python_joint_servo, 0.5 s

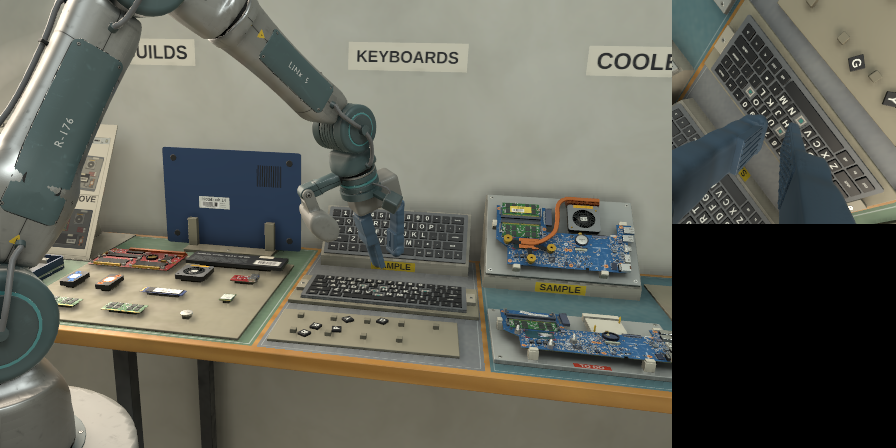R joints 12 22 105 0 31 -71, 622 -126 86, 36 -8 -93, -79 50 -35, 18. Torso joints 27. Base. Camera -217 -658 427, 77 58 -27, 60 -80 2
arm.servo_j([0.208, 0.386, 1.836, -0.007, 0.540, -1.234])
arm.gripper.move(0.018)
torso.move(0.027)
base.move(0.000, 0.000, 0.000)

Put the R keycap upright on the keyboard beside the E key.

arm.servo_j([0.215, 0.257, 2.098, -0.034, 0.210, -0.228])
